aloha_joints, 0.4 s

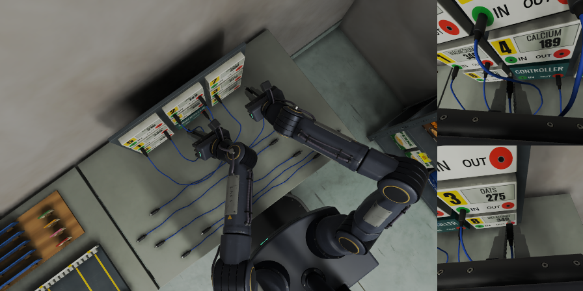R joints -6 23 7 89 -51 35 39, 630 -193 190, 70 -2 -71, -2 -100 0, 10. L joints -34 41 1 76 -70 61 54, 630 38 188, 70 30 -65, 2 -91 -41, 10. Torso joints 445. Base. Camera 436 59 1260, 11 -6 -99, -60 -80 -2
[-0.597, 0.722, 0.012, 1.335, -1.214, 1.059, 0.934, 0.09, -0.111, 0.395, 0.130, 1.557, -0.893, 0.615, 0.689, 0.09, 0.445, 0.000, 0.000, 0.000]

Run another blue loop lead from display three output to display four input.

[-0.563, 0.761, 0.008, 1.280, -1.215, 1.022, 0.890, 0.00, -0.087, 0.455, 0.141, 1.489, -0.870, 0.605, 0.634, 0.00, 0.445, 0.000, 0.000, 0.000]
